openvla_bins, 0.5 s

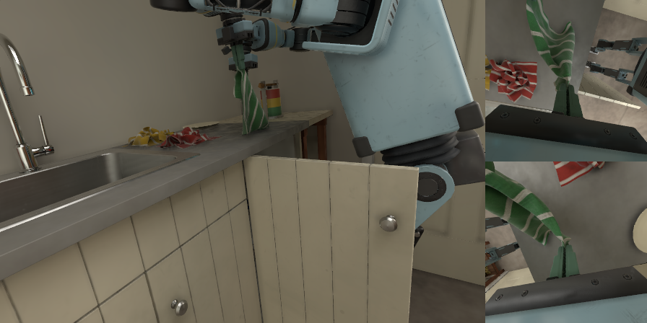R 5 -298 1024, 3 98 18, -81 -8 58, 3. L -7 -312 824, 18 92 34, 81 5 -58, 2. Base. Camera 1064, -12 -96 -26

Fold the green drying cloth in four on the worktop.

153 62 142 135 129 122 0 96 95 144 128 128 128 0 128 128 128
